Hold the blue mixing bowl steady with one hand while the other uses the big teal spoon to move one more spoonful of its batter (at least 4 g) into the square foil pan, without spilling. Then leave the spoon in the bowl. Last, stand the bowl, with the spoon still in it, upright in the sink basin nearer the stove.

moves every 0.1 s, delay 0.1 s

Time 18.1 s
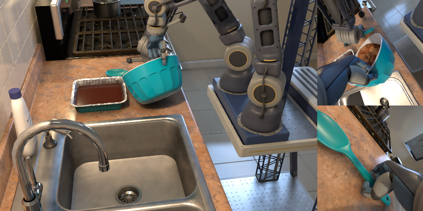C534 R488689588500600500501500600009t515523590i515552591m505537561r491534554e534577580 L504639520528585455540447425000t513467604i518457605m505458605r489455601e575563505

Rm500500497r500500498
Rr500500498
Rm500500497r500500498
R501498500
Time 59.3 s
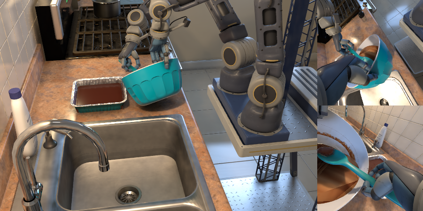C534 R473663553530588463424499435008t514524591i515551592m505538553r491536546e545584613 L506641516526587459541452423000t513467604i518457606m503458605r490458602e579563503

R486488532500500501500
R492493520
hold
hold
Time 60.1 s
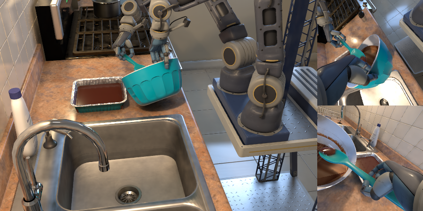C534 R467659566530588463424499435008t516524590i515551592m505538553r491536546e544587616 L506641516526587459541452423000t513467604i518457606m503458605r490458602e579563503

hold
hold
hold
hold
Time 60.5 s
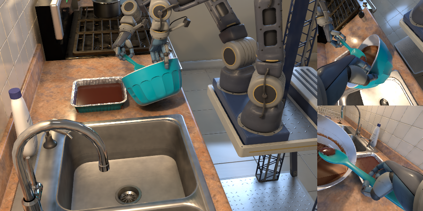C534 R467659566530588463424499435008t515524591i515551592m505538553r491536546e544587616 L506641516526587459541452423000t513467604i518457606m503458605r490458602e579563503

hold
hold
hold
hold
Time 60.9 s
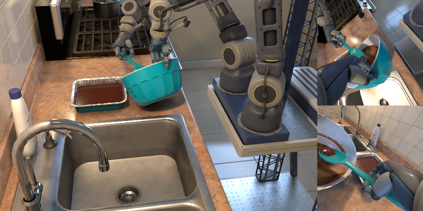C534 R467659566530588463424499435008t515524591i515551592m505538553r491536546e544587616 L506641516526587459541452423000t513467604i518457606m503458605r490458602e579563503

hold
hold
hold
hold
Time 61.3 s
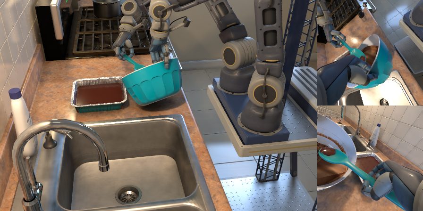C534 R467659566530588463424499435008t515524591i515551592m505538553r491536546e544587616 L506641516526587459541452423000t513467604i518457606m503458605r490458602e579563503

R500498500
R496497502
R491495504500499501500
R483491506499498503500
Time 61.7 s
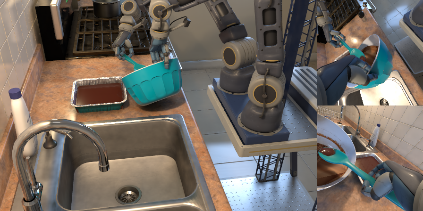C534 R466658566530588463424499435008t515524591i515551592m505538553r491536546e544587616 L506641516526587459541452423000t513467604i518457606m503458605r490458602e579563503

R476487508498497504500
R471481509500497503500
R468476510502498503500
R467475508504498504500
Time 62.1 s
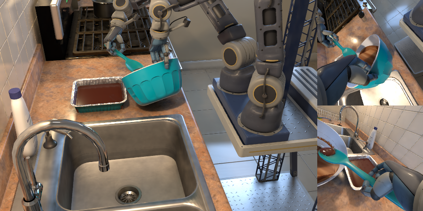C534 R456653569528589463427495432008t515524591i515551592m505538553r491536546e538591616 L506641516526587459541452423000t513467604i518457606m503458605r490458602e579563503

R466477504506498505500
R466483495509498507500
R467488488513497509500
R468491485515497511500
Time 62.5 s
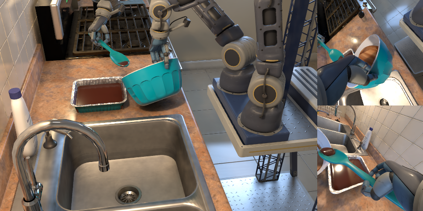C534 R440644571521594472429495429008t515524591i515551592m505538553r491536546e527595609 L506641516526587459541452423000t513467604i518457606m503458605r490458602e579563503

R470493483515497512500 Lt501467481m500506496r500502499
R478496482514496512500
R487498482514496512500
R497500482514497513500 Lt502467481m501505498
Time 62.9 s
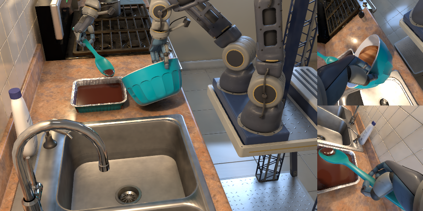C534 R427642564505600494434499425008t515524591i515551592m505538553r491536546e520595597 L506641516526587459541452423000t513467604i518457606m502459605r490458602e579563503

R505501481514496513500
R508501481514496512500
R508502481514496512500
R508503481513497512500
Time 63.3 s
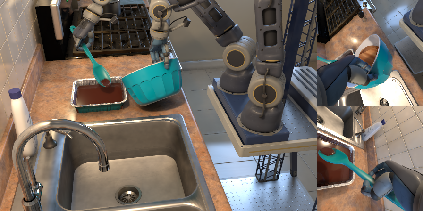C534 R427643557486598515438503422008t515524591i515551592m505538553r491536546e526586590 L506641516526587459541452423000t512467604i518457606m502458605r490458602e579563503

R509503483512498511500
R511503485510498510500t500511495i503486491
R513503487509499509500
R513504488509500508500
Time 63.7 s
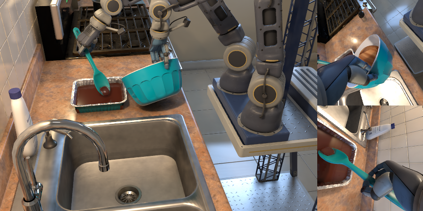C534 R430644550468590531440507420008t515524591i515551592m505538553r491536546e533578581 L506641516526587459541452423000t512467604i518457606m502458605r490458602e579563503

R512503488508500508500
R509501492506500506500
R506499496505500505500
R503498499504500504500
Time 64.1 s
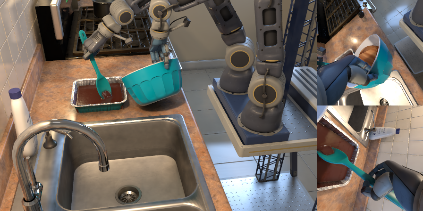C534 R434646546458581541440509421008t515524591i515551592m505538553r491536546e539573571 L506641516526587459541452423000t512467604i518457606m502458605r490458602e579563503

R502497500504500503500
R501497500504500503500 Lm501506497
R501497500503500503500
R501496500503500503500
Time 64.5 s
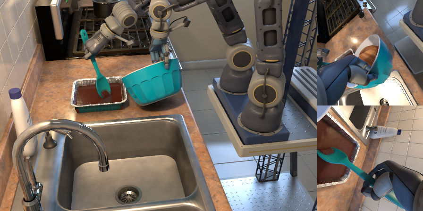C534 R435645545454576545439510421008t515524591i515551592m505538553r491536546e542572566 L506641516526587459541452423000t512467604i518457606m502458605r490458602e579563503

R501496501503500503500
R500497501503500503500
R499497502503500503500
R499498502502500503500
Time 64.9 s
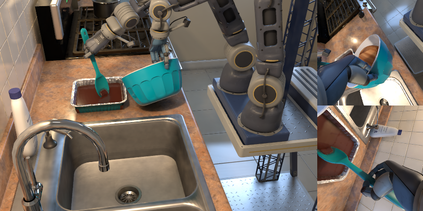C534 R434644546450572549439511422008t515524591i515551592m505538553r491536546e543571562 L506641516526587459541452423000t512467604i518457605m502459605r490458602e579563503

R499498502502500503500
R499498502502500502500
R499498502502500502500
R499498503503501502500
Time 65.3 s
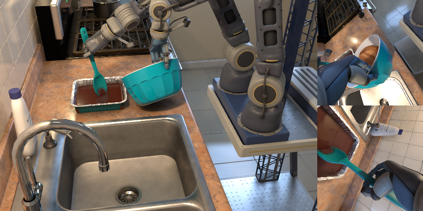C534 R433643547447568551438511422008t515524591i515551592m505538553r491536546e544571559 L506641516526587459541452423000t512467604i518457605m502459605r490458602e579563503

R499498502502501502500
R498495503502500502500
R498491504
R497487504500500500500
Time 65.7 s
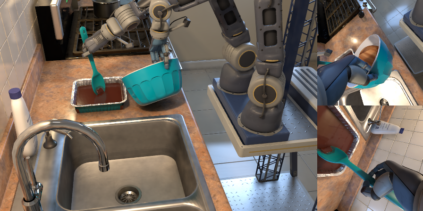C534 R432642548446565553438511423008t515524591i515551592m505538553r491536546e544571555 L506641516526587459541452423000t512467604i518457605m502459605r490458602e579563503

R497483504498500499500
R497481506497500497500
R497481508495501496500
R496482512492502492500
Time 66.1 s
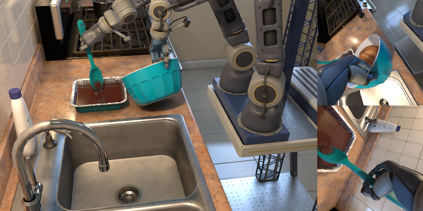C534 R430636550447567552438511423008t515524591i515551592m505538553r491536546e544571563 L506641516526587459541452423000t512467604i518457605m502459605r490458602e579563503

R496482515488502489500
R497481518486502488500e487510535
R497482517486502488500 Li497524486m502506496r500501499
R497486513489502490500
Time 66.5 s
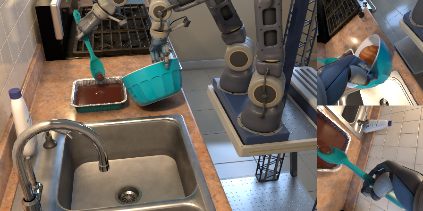C534 R428629556460581542437509423008t515524591i515551592m505538553r491536546e539573577 L506641516526587459541452423000t512467604i518457605m502459605r490458602e579563503

R499490508493501493500
R500494504
R501497501499500499500
hold
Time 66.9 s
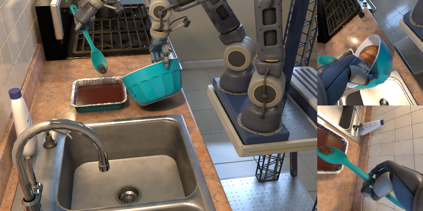C534 R428625560470590533436507423008t515524591i515551592m505538553r491536546e535577582 L506641516526587459541452423000t513467604i518457605m504458605r490457601e579562503

R501499500
hold
hold
R501499500
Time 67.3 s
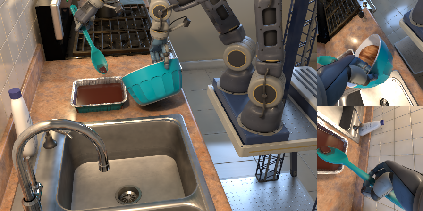C534 R428625559471590533436507423008t515524591i515551592m505538553r491536546e535577582 L506641516526587459541452423000t513467604i518457605m504458605r490457601e579562503

hold
hold
hold
hold
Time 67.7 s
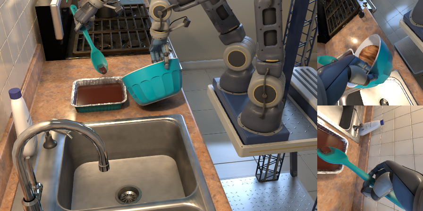C534 R427625559471590533436507423008t515524591i515551592m505538553r491536546e535577582 L506641516526587459541452423000t512467604i518457605m504458605r490457601e579562503

hold
hold
hold
hold
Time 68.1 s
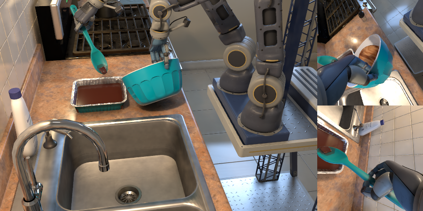C534 R427625559471590533436507423008t515524591i515551592m505538553r491536546e535577582 L506641516526587459541452423000t512467604i518457605m504458605r490457601e579562503

L503501497501501501500
L504502494503501502500
L505503491506502503500
R502498500 L506505488507503504500
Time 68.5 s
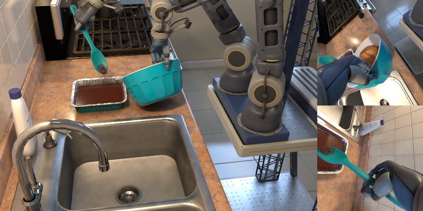C534 R427625559471590533436507423008t515524591i515551592m505538553r491536546e535577582 L507642515524589460541454422000t512467604i518457605m504458605r490457601e580562502

R505495501498502499500 L507506486508503505500
R510492503496505497500 L507507485509503505500
R518488505494508493500 L507509488510503505500
R528487507491509491500 L507510492511504505500
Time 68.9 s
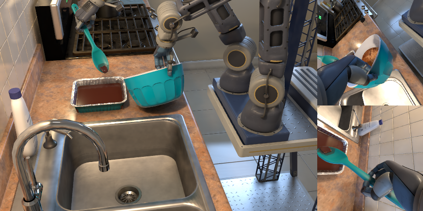C534 R429624560474591531434506425008t515524591i515551592m505538553r491536546e537576582 L509645510516594471541467415000t513467604i518457605m504458605r490457601e585562500

R537490508489508490500 L506511497511504505500
R544494506488505490500 L505512500511504505500
R546501501490503492500 L505514502511504505500
R545508496493502495500 L505515502511504505500
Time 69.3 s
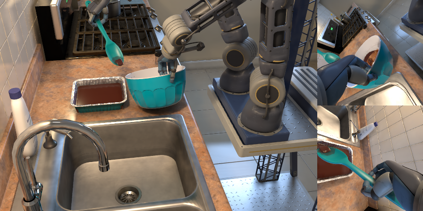C534 R445620563490598519427506432008t515524591i515551592m505538553r491536546e547571584 L511650508507599486538485409000t513467604i518457606m504458604r490457601e586562498

R543512493496502497500 L504515500511504505500
R542514492497502497500 L502516498510504504500m500506498r500500501
R542514491497501498500 L502516496509503504500
R540513491497501498500 L502514494509502503500
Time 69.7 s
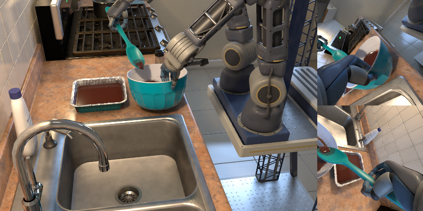C534 R464625560497599512425505434008t515524591i515551592m505538553r491536546e563564578 L512657508499600502534502406000t513467604i518457606m504459604r490458601e581562498

R532510493498501498500 L503512494508502502500i497525485m500505497r501504498
R522507496 L503510495506501502500
R511503498499500499500 L503505497
R504500500
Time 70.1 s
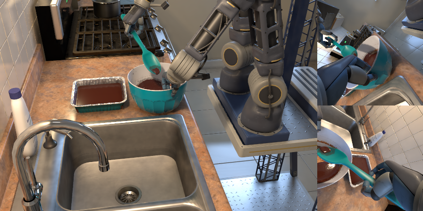C534 R477630558499600509424505435008t515524591i515551592m505538553r491536546e574562568 L512663506495599514532515406000t513467604i518457606m503459605r490459601e573564497

hold
hold
hold
hold
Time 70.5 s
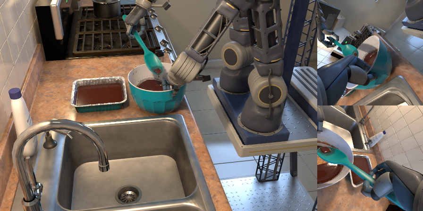C534 R478631558499600508424505435008t515524591i515551592m505538553r491536546e574562567 L512663506494599514532515406000t513467604i518457606m503459605r490458601e573564497

hold
hold
L501500499
hold
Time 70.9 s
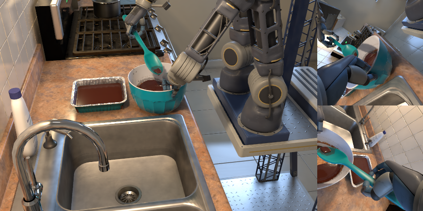C534 R478631558499600508424505435008t515524591i515551592m505538553r491536546e574562567 L512663506494599514532515406000t513467604i518457606m503459605r490458601e573564497

hold
hold
hold
hold
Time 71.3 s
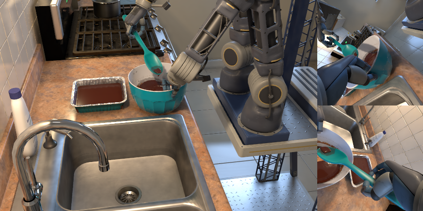C534 R478631558499600508424505435008t515524591i515551592m505538553r491536546e574562567 L512663506494599514532515406000t513467604i518457606m503458605r490458601e573564497

hold
hold
hold
hold
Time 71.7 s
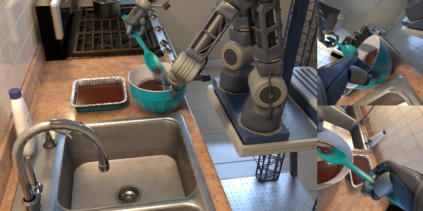C534 R478631558499600508424505435008t515524591i515551592m505538553r491536546e574562567 L512663506494599514532515406000t513467604i518457606m503458605r490458601e573564497

hold
R503505498
R505513495
R508523492501500501500
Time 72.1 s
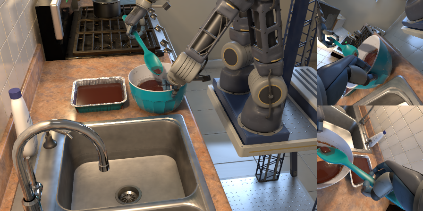C534 R478631557499600508424505435008t515524591i515551592m505538553r491536546e574562567 L512663506494599514532515406000t513467604i518457606m503458605r490458601e573564497

R510531490
R512534489500500501500t500512495i503486492
R511532490500500501500
R509526491501500501500
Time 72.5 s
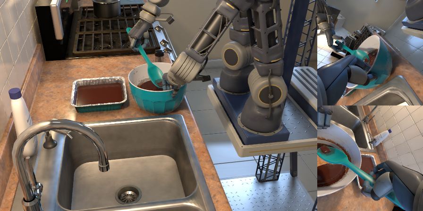C534 R482644553498600509424505435008t515524591i515551592m505538553r491536546e574562567 L512663506494599514532515406000t513467604i518457606m503458605r490458601e573564497

R507519492
R506515493
R505514494500499501500
R505513494501500501500
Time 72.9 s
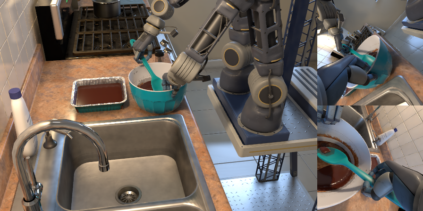C534 R485654550497599510424505435008t514524591i515551592m505538553r491536546e572562569 L512663506494599514532515406000t513467604i518457606m503458605r490458601e573564497

R505512494 Lm501506497r500502499
R505510496
R503506497t500509496i502489494 L501502500t501474487i498520489m500505497
R502503498t500503499i501496498 Lt500491497i499507497m500502499r500501500
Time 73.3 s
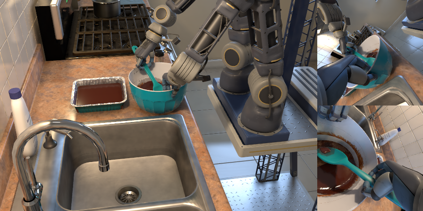C534 R487660548496599511424505435008t514524591i515551592m505538553r491536546e570562570 L512663506494599514532515406000t513467604i518457606m504458605r490458602e573564497

Rt500499500i500501500 Lt500501500i500499500m500499500r500499500
Rt500497500i500503500 Lt500503500i500497500m500497500r500497500
Rt500497500 Lt500505500i500496500m500495500r500495500
Lt500508500i500492499m499490500r500490500
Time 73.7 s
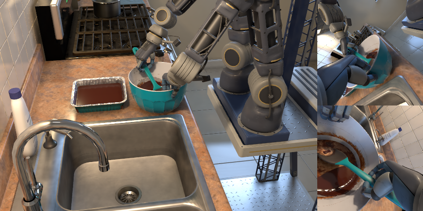C534 R487661547496599511424505435011t514523591i515553593m505538553r491536546e569562571 L512663506494599514531515406001t513468604i518454606m504456605r490456602e572564497

Lt500505500i500492499m500491500r500492500
Rt500501499i499502499m500499504r500499504 Lt500502500i500495499m500495500r500495500
Rt500498499i499506499m500500505 Lt500502500i500496500m500497500r500496500
Rm500500506r500499504 Lm500498500
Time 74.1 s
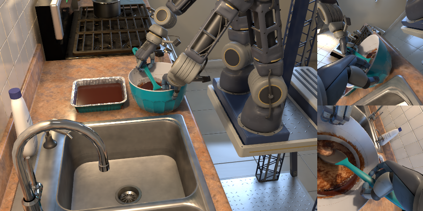C534 R487661547497599511424505435013t514521591i515555592m505537553r491536547e569562571 L512663506494599514532515406015t513474604i518447605m503447605r490448602e572564497

Rm500500505r500499505 Li500499500
Rm500500504
Rt500496500i500504500m500499503r500499504 Lt500502500i500498500m500498500r500498500
hold
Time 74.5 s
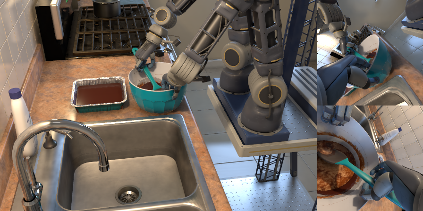C534 R487661547497599511424505435017t514519590i514560591m505537560r492534553e569562571 L512663506495599514531515406018t513476604i518445605m503445605r490445602e572564497

Rm500500501
hold
R501498500
R501494500 L501500500500498500500
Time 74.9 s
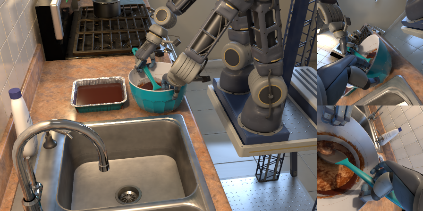C534 R487661547497599511424505435023t514515590i514564591m505537562r492533555e569562571 L512663506494599514531515406021t513477604i518443605m503444605r490443602e572564497

R501488500 L500501500500496500500
R501480501 L499502500500495499500
R501473502 L499502500500495499500t500496500i500504500m500505500r500504500
R497466506499501501500 L500501500499496500500
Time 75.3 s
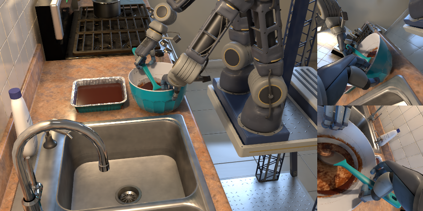C534 R487656547497599511424505435023t514515590i514564591m505537562r492533555e573562567 L512664506495599514536515408021t513477604i518443605m503444605r490443602e572564497

R493462512498503501500 Li500504500r500504500
R490459519497504500500 L501499500500500500500t500497500i500504500m500505500r500504500
R488458524496505500500 Lt500497500i500504500m500505500r500504500
R489462530496506500500 Li500504500m500505500r500504500
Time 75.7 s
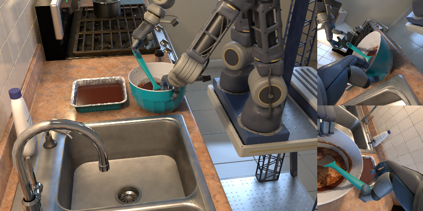C534 R484640552496600509422502438023t514515590i514564591m505537562r492533555e579561562 L512665506495599513539514409012t513474604i518448605m503449605r490448602e573564497

R490468536497507500500 Lt500497500i500505500m500505500r500504500
R491472540497507499500 Lt500497500i500505500m500505500r500504500
R492475544498507499500 Lt500497500i500505500m500505500r500504500
R493477545498507499500 Lt500497501i500505500m500500499r500505500
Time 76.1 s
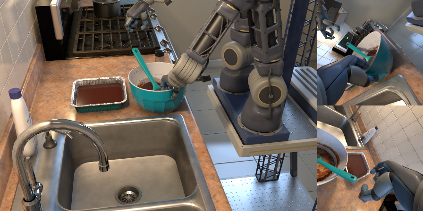C534 R478625567498600504416500446023t514515590i514564591m505537562r492533555e577561565 L512665506495599513539514409004t513470604i518453605m503455605r490452602e573564497

R493478543498507499500 Lt500497501i500501500m500499500r500499500
R494483533498506499500 Lt500500499i500502499m500502499r500501500
R497489521499504499500 Lt501486494i499509496m501506498r500503499
R499494510 Lt503474485i499517491m501511495r501505498
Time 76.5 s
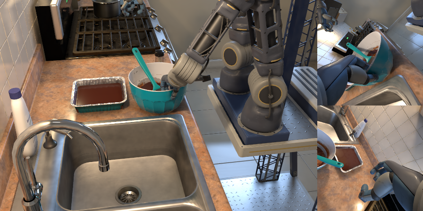C534 R475617584500600500411500454023t514515590i514564591m505537562r492533555e573562572 L512664506495599513539514409001t513468605i518455606m503455605r489453602e573564497

Lt505466479i498522488m501512494r501506497
Lr501506497
Li499520489
Lt506463475i498523487m501512493
